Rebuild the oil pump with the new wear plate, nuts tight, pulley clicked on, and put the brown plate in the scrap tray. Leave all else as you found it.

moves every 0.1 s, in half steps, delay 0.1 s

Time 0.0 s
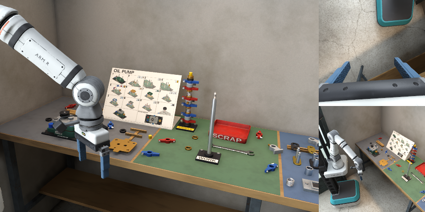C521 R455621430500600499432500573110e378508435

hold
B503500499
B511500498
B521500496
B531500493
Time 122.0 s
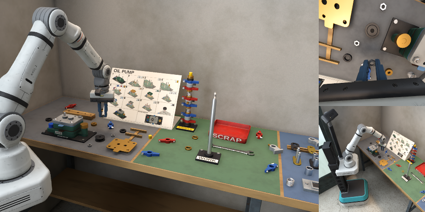C521 R436646583500600500400500501016e402525519

R510588500500514500500
R500576500
R500556500
R500540500
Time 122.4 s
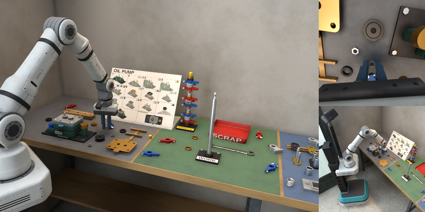C521 R438663583500600500401500512016e408534527

R500528500
R500516500
hold
hold
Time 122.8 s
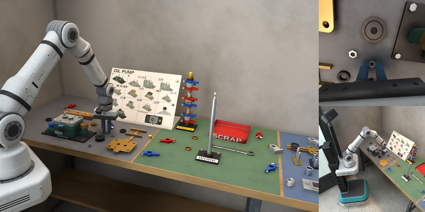C521 R438667583500600500401500512016e410537529

R500506500500500500512
hold
hold
hold
hold
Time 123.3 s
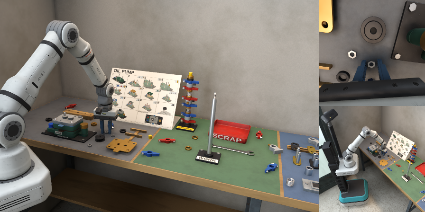C521 R437668583500600500401500512028e409537530

hold
R503492500
R503474500
R500454500501502498500
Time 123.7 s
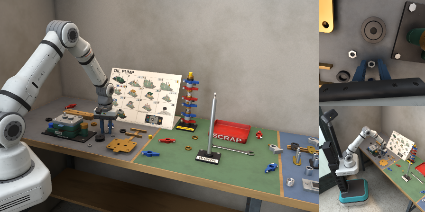C521 R438667583500600500401500512028e409537529

R496440499501504498500
R490446500500518500500
R480460501499542502500
R468472500499566502500
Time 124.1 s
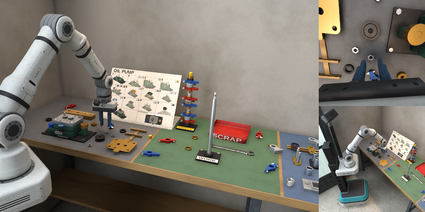C521 R437656583500600500402500521028e407531525

R457474499500584500500
R451472500500596500500
R451472500500602500500
R451472500499604502500
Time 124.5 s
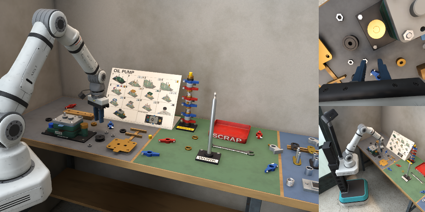C521 R428650583501600500432500573028e401527522

R451472500499604502500
R450472502499602502500
R450472499500602500500
R451472500500602500500
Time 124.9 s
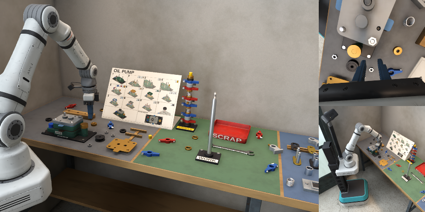C521 R418645583500600500498500600028e395523519

R451470500502602501500
R456474501500592503500
R464480499499576502500
R476494500500554500500
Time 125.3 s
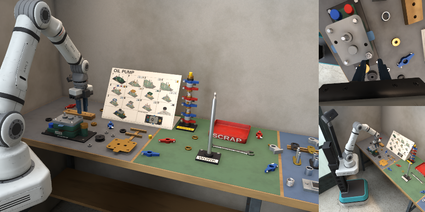C521 R408639583500600500562500579028e390519515

R487514501500532500500
R493530500500516500500
R497542500
R500536500
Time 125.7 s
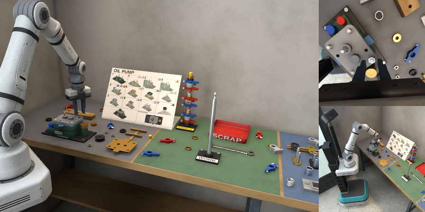C521 R406643583500600500577500564028e388520516

R500518500
R500504500
hold
hold
R500500500500500500472
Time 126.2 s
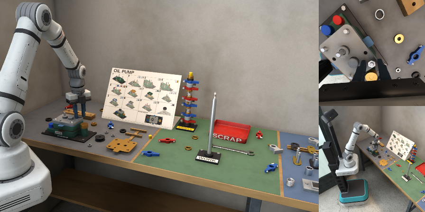C521 R405646583500600500577500564028e389521519

hold
hold
hold
hold
hold
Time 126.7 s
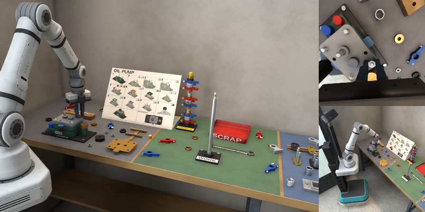C521 R405646583500600500577500564017e389521519

R501500498500474500500
R501500498500430500500
R501500498500394500500
R501500498500380500500
